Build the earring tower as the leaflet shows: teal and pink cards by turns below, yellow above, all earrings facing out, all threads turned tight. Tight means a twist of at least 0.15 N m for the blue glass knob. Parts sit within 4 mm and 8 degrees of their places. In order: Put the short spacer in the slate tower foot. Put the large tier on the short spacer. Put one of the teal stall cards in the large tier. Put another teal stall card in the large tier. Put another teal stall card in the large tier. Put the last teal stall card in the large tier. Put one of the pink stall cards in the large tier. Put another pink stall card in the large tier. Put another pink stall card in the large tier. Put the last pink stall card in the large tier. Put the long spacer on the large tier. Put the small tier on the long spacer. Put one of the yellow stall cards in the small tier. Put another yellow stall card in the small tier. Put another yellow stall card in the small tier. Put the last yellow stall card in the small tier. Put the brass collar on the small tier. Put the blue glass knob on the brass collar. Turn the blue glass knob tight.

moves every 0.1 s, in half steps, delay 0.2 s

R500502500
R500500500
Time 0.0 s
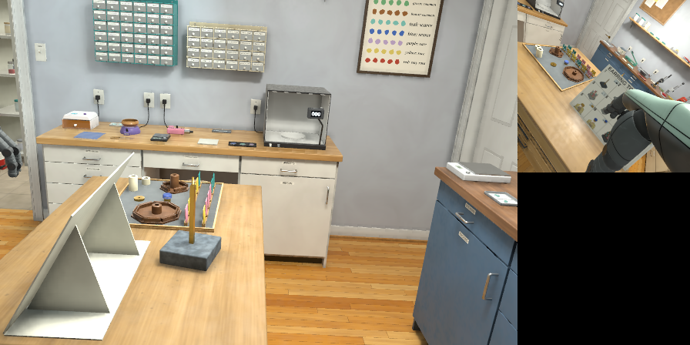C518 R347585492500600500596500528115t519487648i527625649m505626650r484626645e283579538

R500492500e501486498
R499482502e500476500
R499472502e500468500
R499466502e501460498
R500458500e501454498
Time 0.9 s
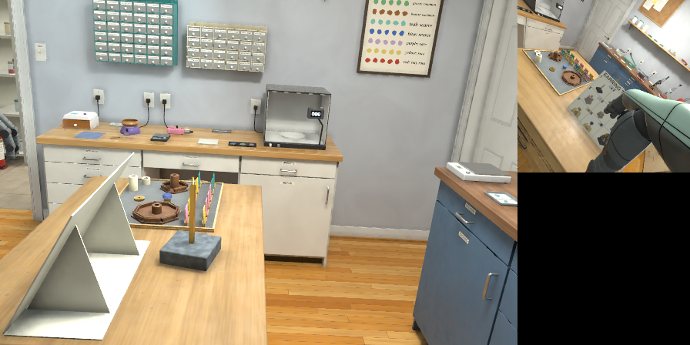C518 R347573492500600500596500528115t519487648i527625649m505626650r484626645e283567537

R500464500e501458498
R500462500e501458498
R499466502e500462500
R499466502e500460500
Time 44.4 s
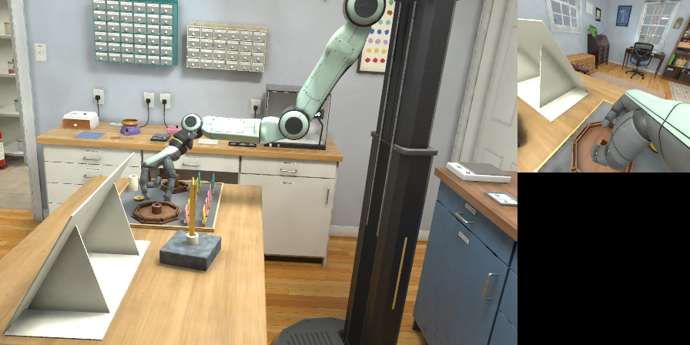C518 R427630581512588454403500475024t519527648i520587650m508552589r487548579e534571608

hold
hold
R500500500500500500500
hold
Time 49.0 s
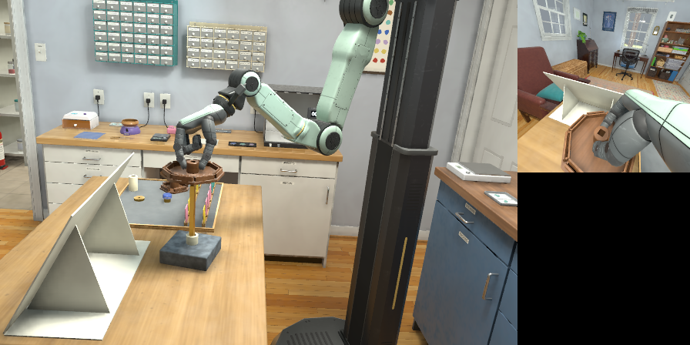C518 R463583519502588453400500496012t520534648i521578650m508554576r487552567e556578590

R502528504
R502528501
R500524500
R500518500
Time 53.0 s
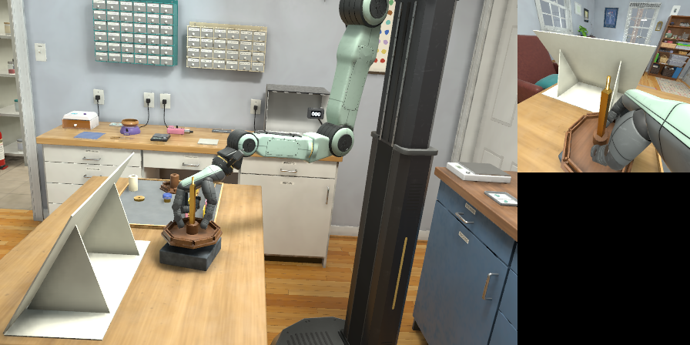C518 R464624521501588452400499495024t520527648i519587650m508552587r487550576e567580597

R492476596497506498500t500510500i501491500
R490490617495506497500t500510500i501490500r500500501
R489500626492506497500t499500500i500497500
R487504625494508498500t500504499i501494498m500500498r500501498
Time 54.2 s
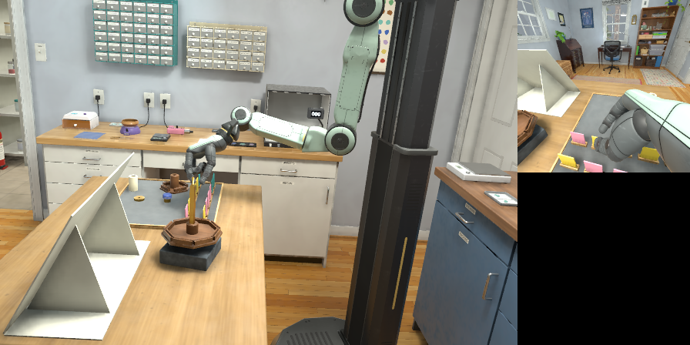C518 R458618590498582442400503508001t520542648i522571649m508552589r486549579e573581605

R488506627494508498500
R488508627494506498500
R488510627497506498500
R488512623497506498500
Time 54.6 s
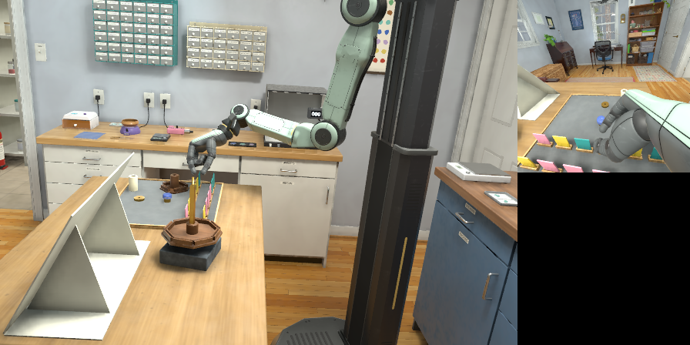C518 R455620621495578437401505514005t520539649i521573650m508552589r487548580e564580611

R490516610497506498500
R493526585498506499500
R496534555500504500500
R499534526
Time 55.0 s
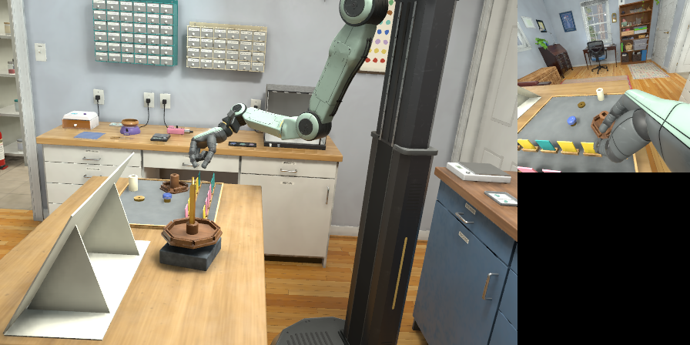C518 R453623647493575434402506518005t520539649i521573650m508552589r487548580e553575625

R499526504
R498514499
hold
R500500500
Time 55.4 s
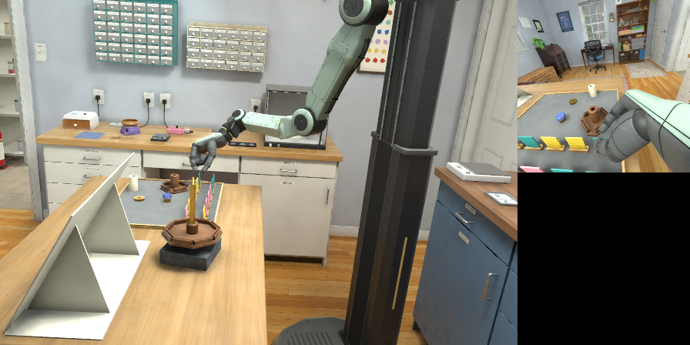C518 R453630652492575434402507519005t520539649i521573650m508552589r487548580e549573630

hold
hold
R501508498
R499518497501500503500
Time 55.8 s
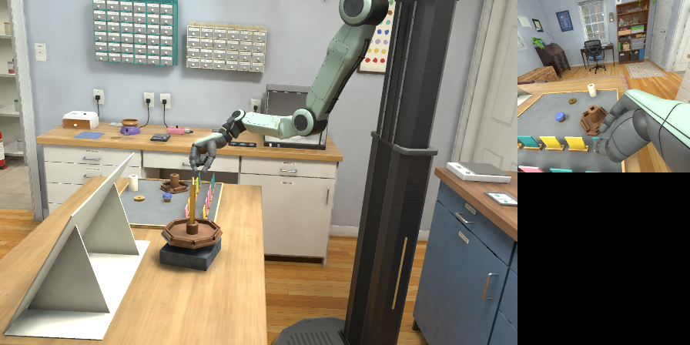C518 R452630653492575435402506519005t520539649i521573650m508552589r487548580e549573630

R498522499
R500522500t500502500i500499500
Rt500505500i500496500
R500504500
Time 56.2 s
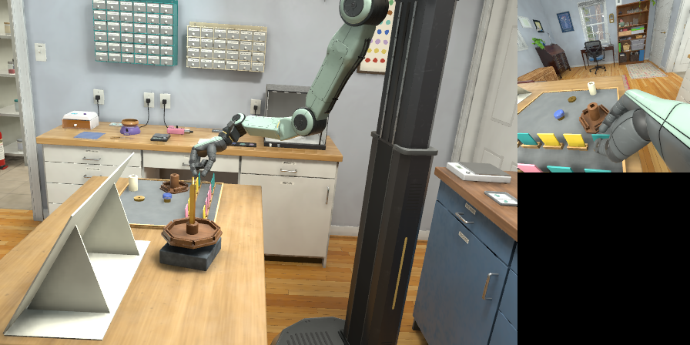C518 R452634652491575435402505519005t520539649i521573650m508552589r487548580e549573630

Rt500505500i501496500
Rt500504500i501496500
Rt500504500i501496500
Rt500504500i500496500
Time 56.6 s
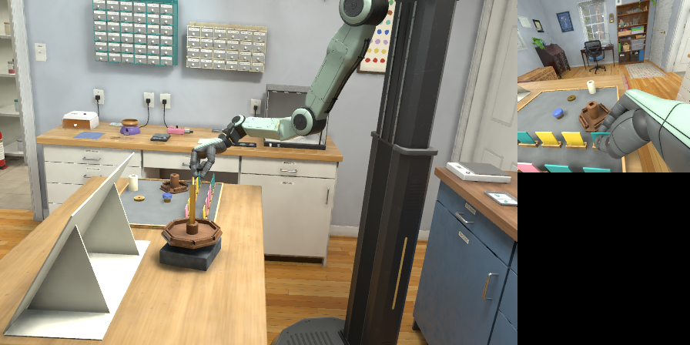C518 R452635652491575435402505519000t520545649i522568650m508552589r487548580e549573631

Rt500504500i500496500
Rt500502499i500498499r500500499
Rt500506497i501494497m500500497r500500497
Rt501510496i502491496m500500496r500500496
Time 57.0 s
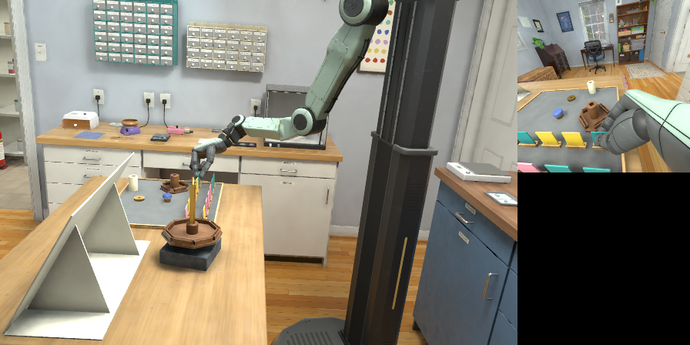C518 R452635652491575435402505519000t520547649i522565651m508552589r487548580e549573631

Rt501509497r500500496
R500496500m500500496r500500496
R500480500m500500496r500500497
R496466495499502502500i501492497m500500496r500500497
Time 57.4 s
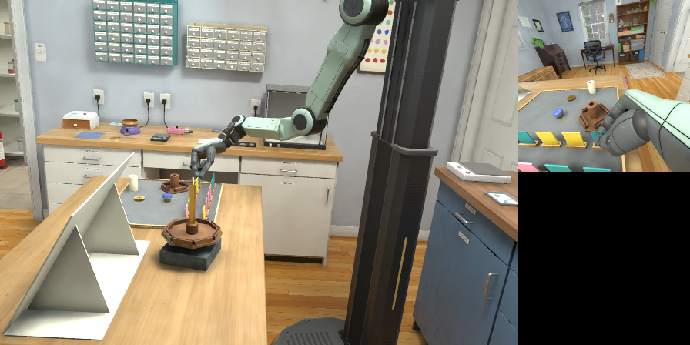C518 R452635652491575435402505519000t520548648i523565650m508552586r487548575e549573631

R482466473501508506500m500500496r500501497
R470472445503516507500
R467480410502518508500m500500496r500501497
R473484384500518507500
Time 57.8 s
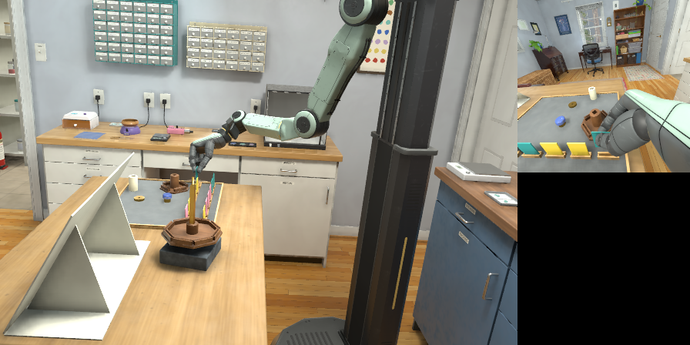C518 R449629648486575436403503524000t520548648i522565650m508553580r487549571e551574628

R482486374498516506500
R491486372498512506500m500501498r500501498
R495486373497508505500
R499484374495506504500
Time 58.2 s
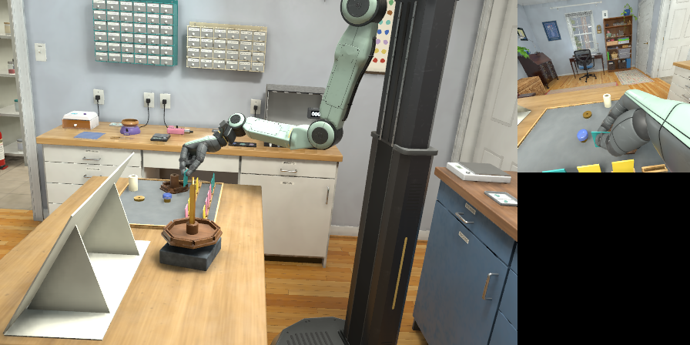C518 R443625623475575439407498536000t520548648i522564649m508553577r487550569e561579613

R505484372493504503500
R509482373493504500500
R511482374493502500500
R510480376494500501500
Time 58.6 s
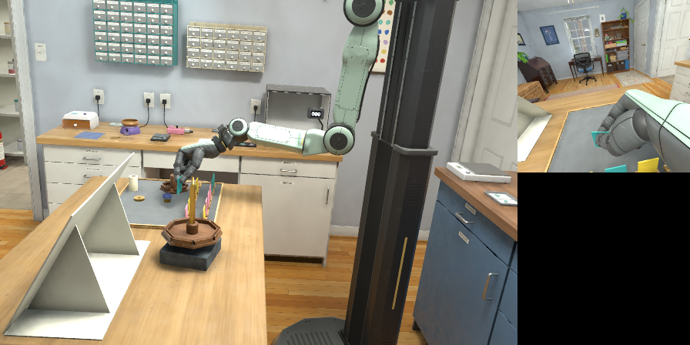C518 R443621595471573438408498540000t520548648i522564649m508554576r487551567e572581605

R510480376493500500500
R510478376491498499500
R510478376
R510478376494498498500
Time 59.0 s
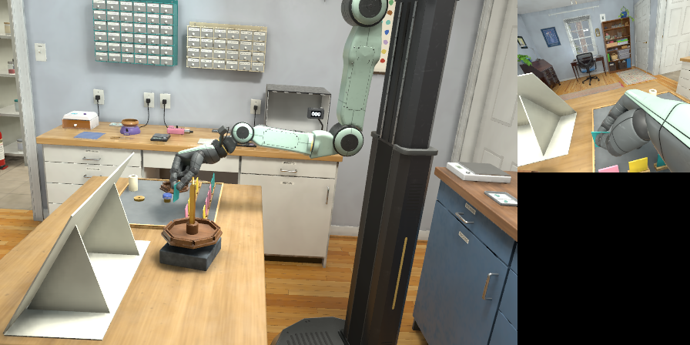C518 R446616566471570435409500541000t520548648i522564649m508554576r487551567e577581603

R508478379491498499500
R508484386
R503492403494498498500
R500500425
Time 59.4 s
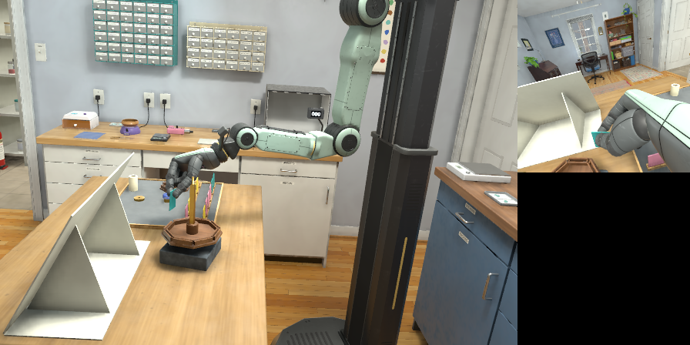C518 R448611539472567432409502540000t520548648i522564649m508554576r487551567e573581602

R499510456
R500518483498498499500
R499514497
hold
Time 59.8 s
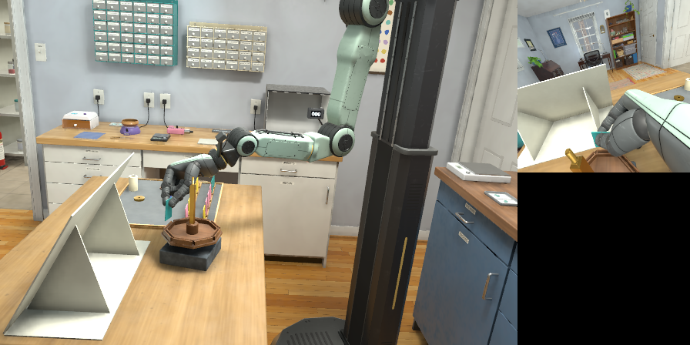C518 R448612524473566430408504540000t520548648i522564649m508554576r487551567e568580598

hold
hold
R503502499500502500500
R504504501
R503506499500502500500
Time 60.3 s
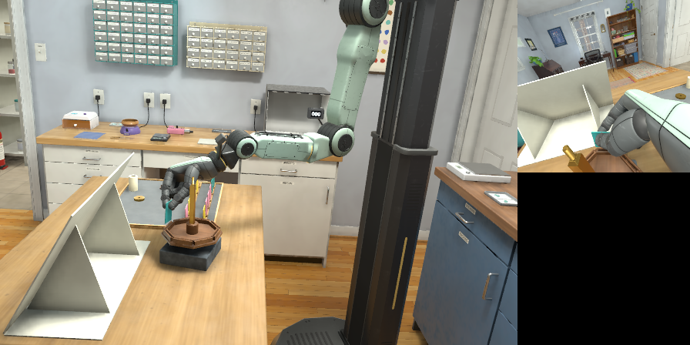C518 R448614524473566430408504539000t520548648i522564649m508554576r487551567e567580598

R500508500
R500508500
R500510500
R501508503
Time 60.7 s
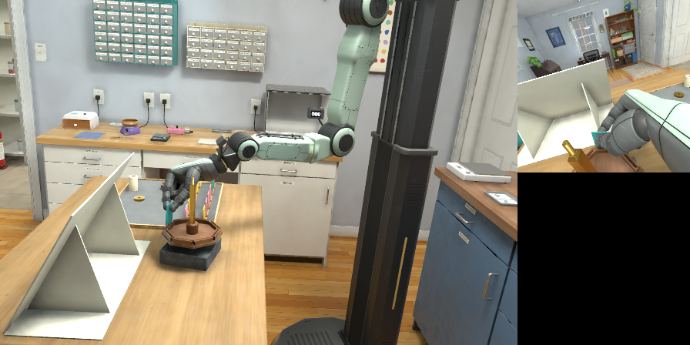C518 R449615524472566430409504540000t520548648i522564649m508554576r487551567e568580598

R501504503
R501502503503500499500
R501500503506500499500
R499500497508500498500
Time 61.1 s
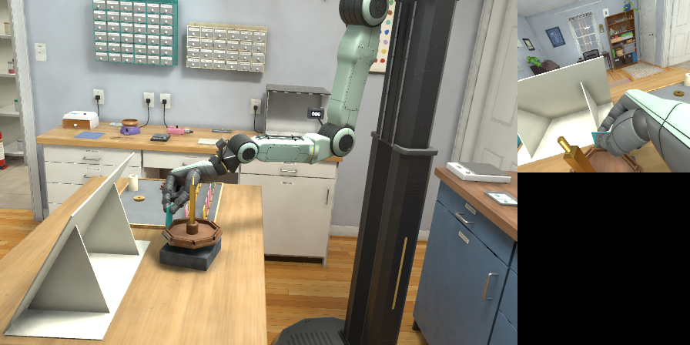C518 R449616525472566430409504541000t520548648i522564649m508554576r487551567e568580598

R500502493511500498500
R498502492514500497500
R497502493512500496500
R497504493507500497500
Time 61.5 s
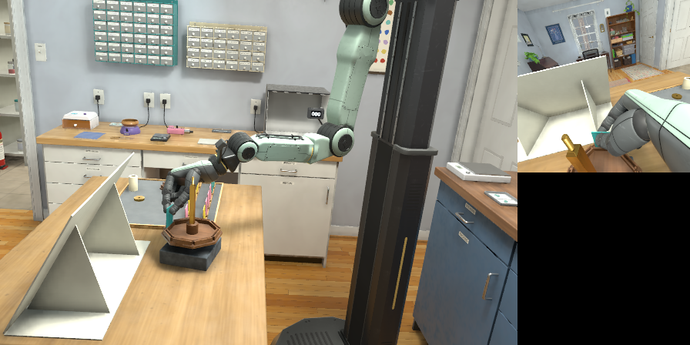C518 R449617524473570434409503541000t520548648i522564649m508554576r487551567e567580597

R499506494
R499506497
R500504500
hold
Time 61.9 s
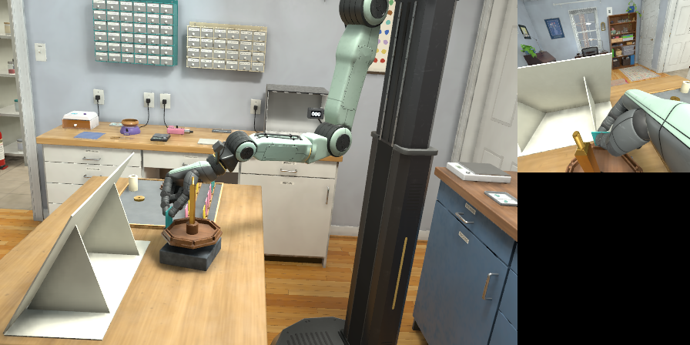C518 R448618523474575439409502541000t520548648i522564649m508554576r487551567e565580595

hold
hold
Rt501504499i501496499
Rt499500500i500499500
Rt500499500i500501500
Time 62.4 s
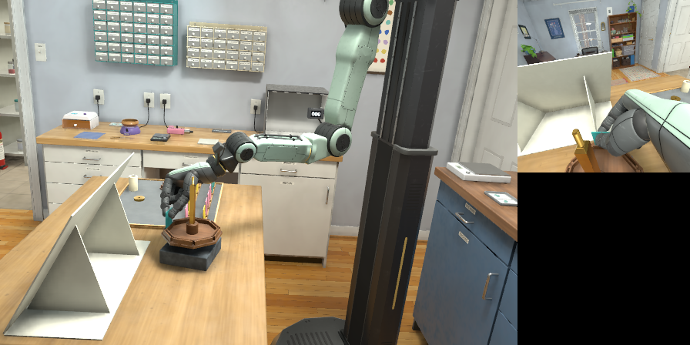C518 R448619523474575439409502541000t520548648i522564649m508554576r487551567e565580595

hold
Rt500499500i500501500
Ri499501500
Rt500495500i499505500m500500501r500500501
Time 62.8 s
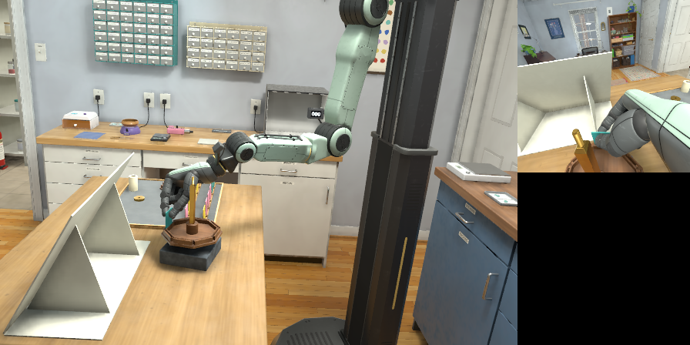C518 R448619523474575439409502541000t520547648i522566650m508554576r487551567e565580595

Rt500494500i499506500m500500502r500498506
Rm500499509r500499506
Rm500499506r500499507
R502490501t500499500m500497506r500499506
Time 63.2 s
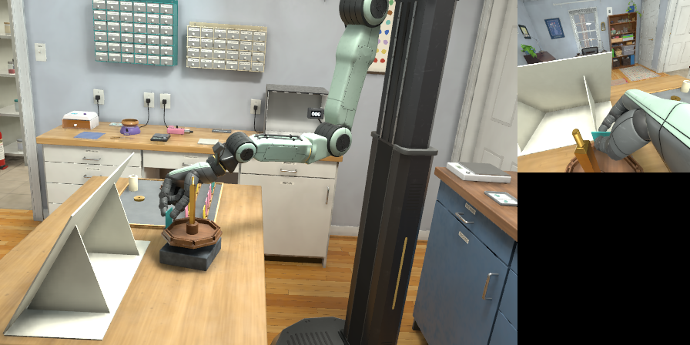C518 R448619523474575439409502541001t519542648i522571650m508554577r487549571e565580595

R501470503t500499500m500498505r500499505
R502460518506498499500i500501500m500499504r500500503
R508466549516498494500r500500502
R511480580526496491500t500499500m500501502
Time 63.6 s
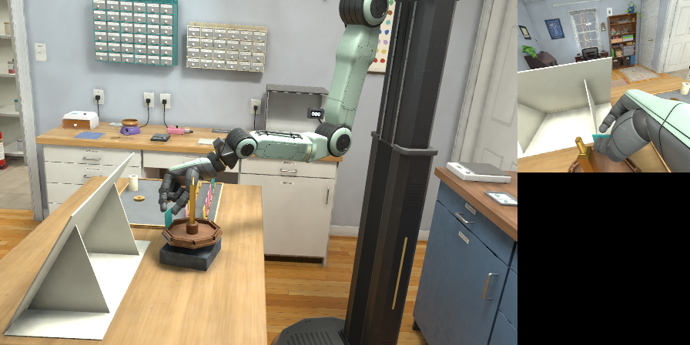C518 R448615524474575439409502541002t519540648i521573650m508550586r487548578e565580595

R514492604533494491500
R516502618538494490500m500501502
R518508622538492490500m500501501
R518512619540492491500
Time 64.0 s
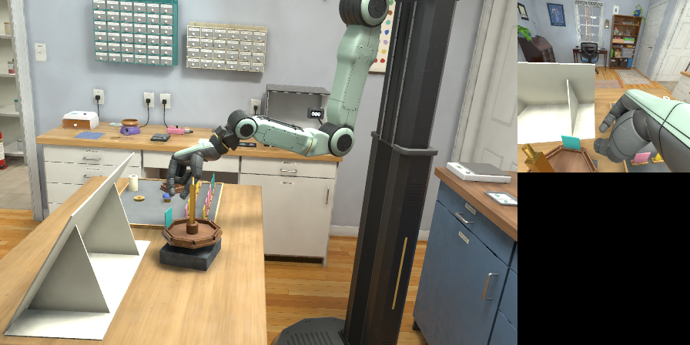C518 R452611544481587455407499538004t519539648i521573650m508551589r487548580e567580598

R518514619540492491500
R518512619542492492500
R518514622542492492500
R520514620541492494500
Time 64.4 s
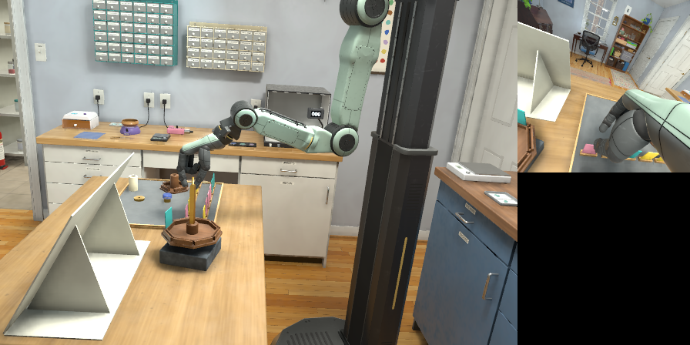C518 R456614572489598482405495531004t519539648i521573650m508552589r487548580e572581601

R520514620542492495500
R520514620542492495500
R520516620542490495500
R519520617541490497500
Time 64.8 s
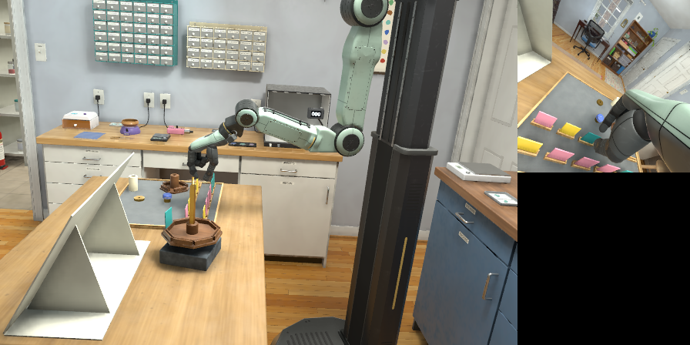C518 R461617600494599512403491523004t519539648i521573650m508552589r487548580e577581603

R519522610539490500500
R517528592534492499500
R513536570526494498500
R508538542514496500500
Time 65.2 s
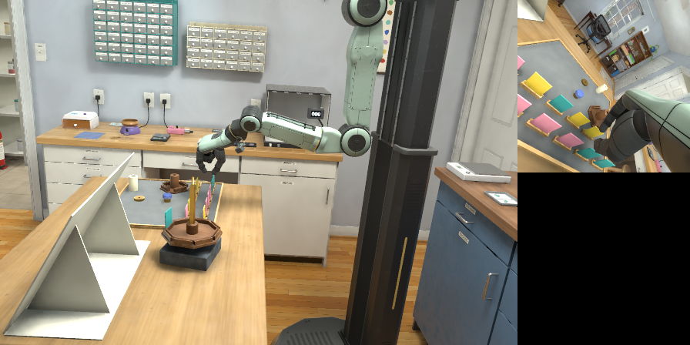C518 R465621626494592539401488512005t519539648i521573650m508552589r487548580e584581604

R503536517509498501500
R501526503
R500512500
hold
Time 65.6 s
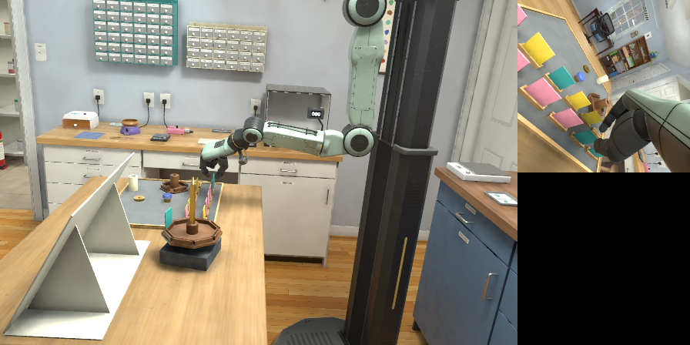C518 R466629634493588548401488508005t519539648i521573650m508552589r487548580e586581603

hold
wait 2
R497510501499500502500
R497520501499498502500
R499522502499498502500
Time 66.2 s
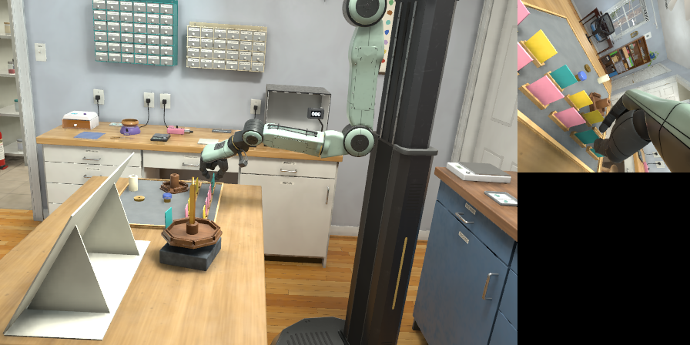C518 R466630634493588548401488508005t519539648i521573650m508552589r487548580e587581603

R500518500t500501500i500499500
R500510500t500504500i500496500
R500504500
Rt500504500i500496500
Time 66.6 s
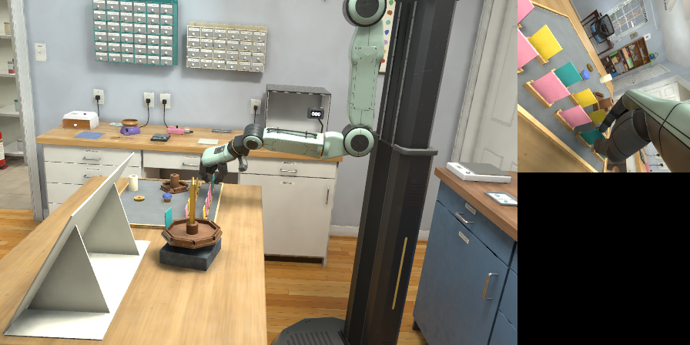C518 R466634634492588547401487508004t519539648i521573650m508552589r487548580e587581603

Rt500504500i501496500
Ri501496500
Rt500504500i501496500
Rt500504500i500496500
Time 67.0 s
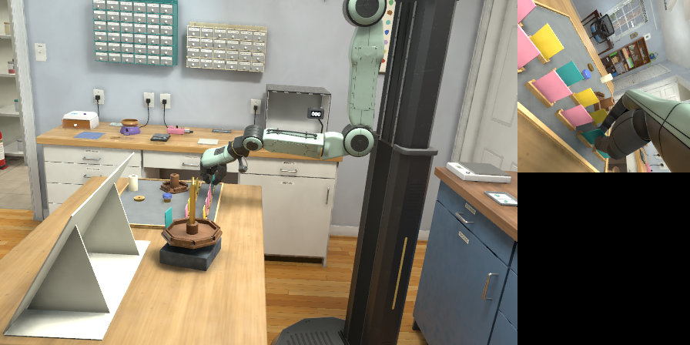C518 R466635634492588547401487508000t520544648i522568650m508552589r487548580e587581603

R500496500t500504500i500496500
R500480500t500502499i500497499
R501460496t501506497i501494497m500500497r500501497
R504440476501496496500t501509496i502491496m500499496r500500496
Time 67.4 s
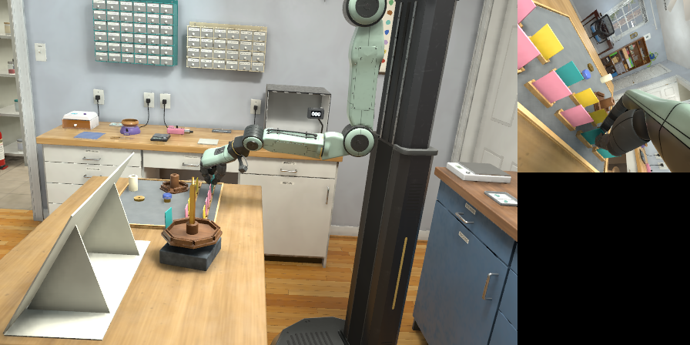C518 R466634634492588547401486508000t520547649i522565651m508552589r487548580e587581603

R508426452498490492500m500500496
R515432421500484490500m500500496r500500497
R522448394500480490500m500500496r500500497
R527462383498476492500m500500496r500500497
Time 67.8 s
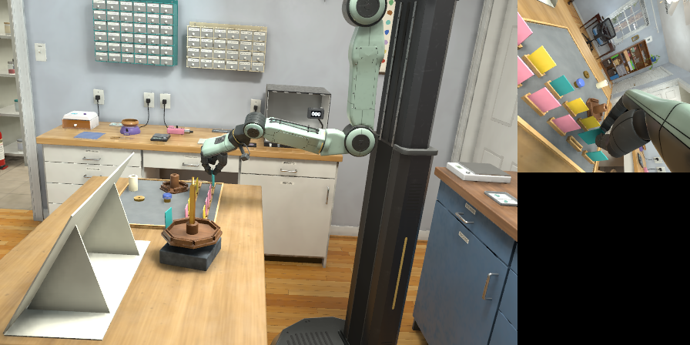C518 R467622629492588547401489504000t520548648i523564650m508552586r487548576e587580603

R528472378498474492500m500500496r500501497
R529480377497472493500m500500496r500501497
R528484374496470495500
R527488373498470496500m500501497r500501497
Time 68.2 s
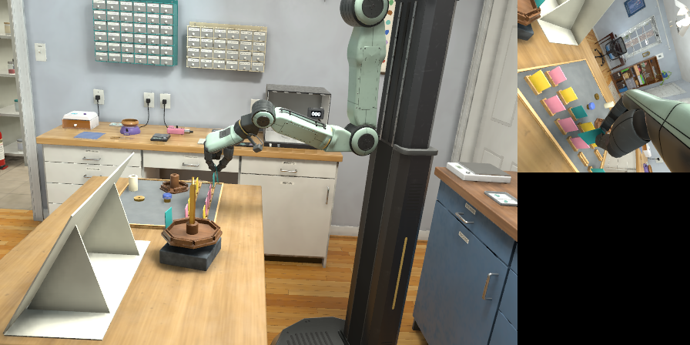C518 R472612604489588545401495486000t520548648i523564650m508552580r487549572e589580606

R524490373497470498500
R522492372496466499500
R519496373497464501500m500501499r500502498
R517498373497464501500
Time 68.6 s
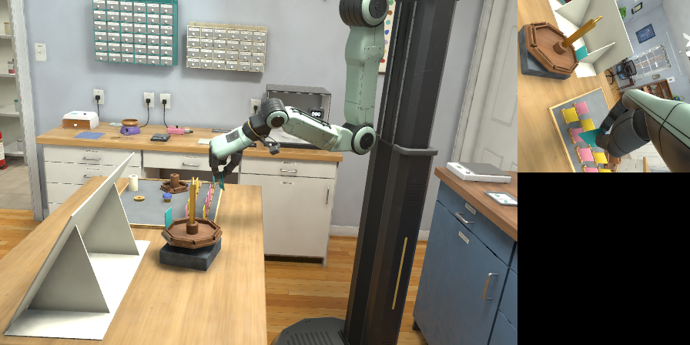C518 R478609576481589542407496464000t520548648i523564650m508553576r487550569e587580609

R512496373496464502500
R505498372497460505500
R495498373495458507500
R484500375494456508500
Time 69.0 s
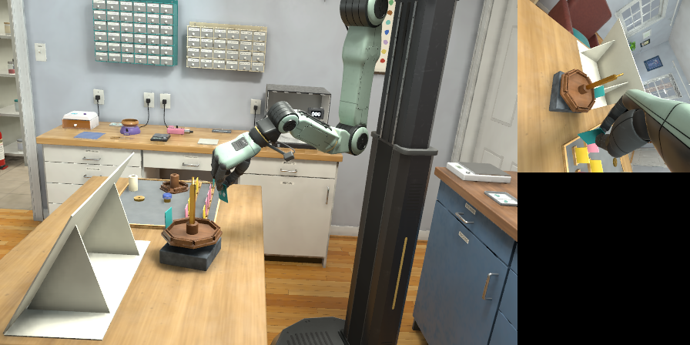C518 R481608547469589534420495441000t520548648i523564650m508554576r487552567e580581606

R473502380495454511500
R458504391495454511500
R446506409494456513500
R439510437494464513500
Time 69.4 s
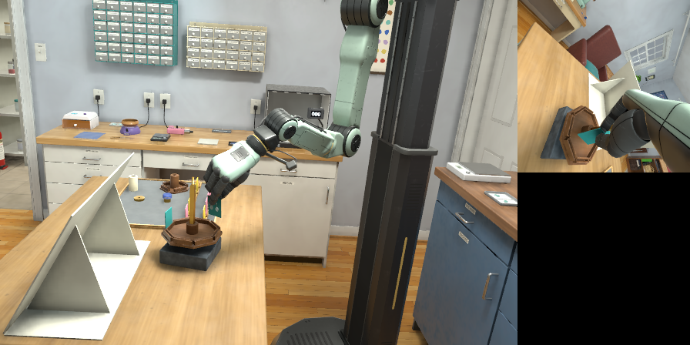C518 R477607519454586520444489418000t520548648i523564650m508554576r487552567e572581597

R442516460495474511500
R463522480497484508500
R483524493498492503500
R494516498
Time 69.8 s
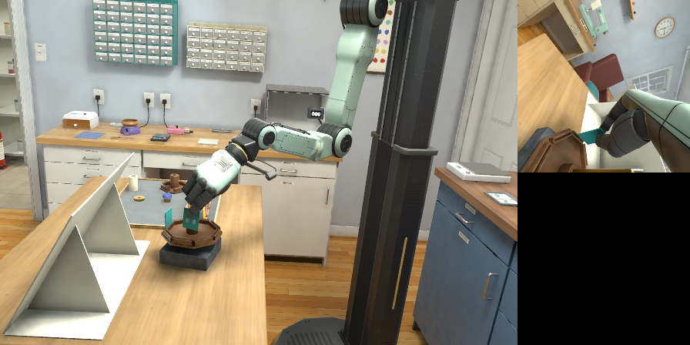C518 R464610503443582505469484406000t520548648i523564650m508554576r487552567e563579590

hold
hold
hold
hold
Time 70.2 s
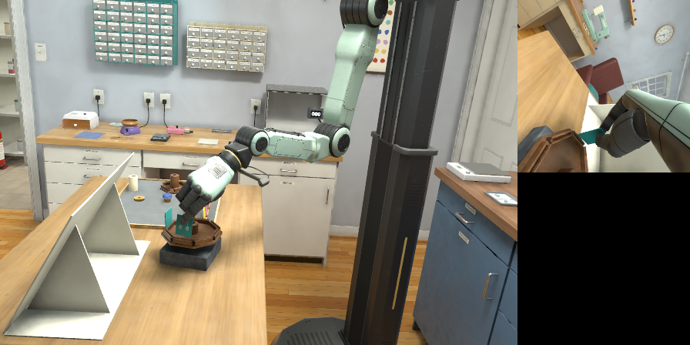C518 R462613502442581502472483406000t520548648i523564650m508554576r487552567e562579589

R499502502496502502500
R499504504494502505500
R499506504495502504500
R499508502
R500510500
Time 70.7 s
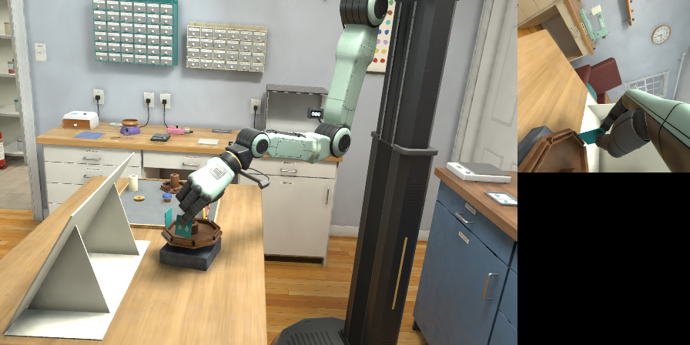C518 R461613503440580501472480406000t520548648i523564650m508554576r487552567e563579590

R500510500
R503508499
hold
R503502499
